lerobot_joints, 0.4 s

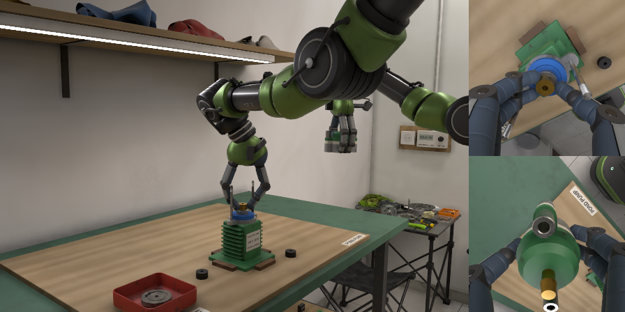R joints 13 18 102 -18 -84 -155, 592 -372 249, 0 0 -100, -75 66 0, 49, tips 0 -33 145, 12 33 146, -12 33 146. L joints -16 41 47 33 -103 68, 638 3 145, 5 5 -100, -66 -75 -7, 17, tips 0 17 145, 12 -17 146, -12 -17 146. Torso joints 759. Base. Camera 60 715 366, 64 -76 -12, -76 -65 0
{"right_j1.pos": 12.8, "right_j2.pos": 17.8, "right_j3.pos": 102.2, "right_j4.pos": -18.1, "right_j5.pos": -83.6, "right_j6.pos": -155.3, "right_grip.pos": 39, "right_thumb_x.pos": 0.0, "right_thumb_y.pos": -33.0, "right_thumb_z.pos": 145.0, "right_index_x.pos": 11.5, "right_index_y.pos": 33.3, "right_index_z.pos": 146.1, "right_middle_x.pos": -11.5, "right_middle_y.pos": 32.7, "right_middle_z.pos": 146.1, "left_j1.pos": -16.4, "left_j2.pos": 41.1, "left_j3.pos": 47.1, "left_j4.pos": 33.4, "left_j5.pos": -102.5, "left_j6.pos": 68.4, "left_grip.pos": 13, "left_thumb_x.pos": 0.0, "left_thumb_y.pos": 17.4, "left_thumb_z.pos": 145.2, "left_index_x.pos": 11.5, "left_index_y.pos": -16.6, "left_index_z.pos": 146.1, "left_middle_x.pos": -11.5, "left_middle_y.pos": -16.9, "left_middle_z.pos": 146.2, "t1.pos": 759.2, "forward.pos": 0.0, "left.pos": 0.0, "turn_left.pos": 0.0}

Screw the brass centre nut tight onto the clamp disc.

{"right_j1.pos": 12.7, "right_j2.pos": 17.9, "right_j3.pos": 102.1, "right_j4.pos": -18.1, "right_j5.pos": -83.6, "right_j6.pos": -155.3, "right_grip.pos": 27, "right_thumb_x.pos": 0.0, "right_thumb_y.pos": -11.0, "right_thumb_z.pos": 139.0, "right_index_x.pos": 11.5, "right_index_y.pos": 14.4, "right_index_z.pos": 141.2, "right_middle_x.pos": -11.5, "right_middle_y.pos": 13.8, "right_middle_z.pos": 141.1, "left_j1.pos": -19.2, "left_j2.pos": 51.8, "left_j3.pos": 26.8, "left_j4.pos": 12.9, "left_j5.pos": -112.0, "left_j6.pos": 21.7, "left_grip.pos": 0, "left_thumb_x.pos": 0.0, "left_thumb_y.pos": -12.6, "left_thumb_z.pos": 128.9, "left_index_x.pos": 11.5, "left_index_y.pos": 7.1, "left_index_z.pos": 135.8, "left_middle_x.pos": -11.5, "left_middle_y.pos": 6.8, "left_middle_z.pos": 135.8, "t1.pos": 759.3, "forward.pos": -0.1, "left.pos": 0.0, "turn_left.pos": 0.0}
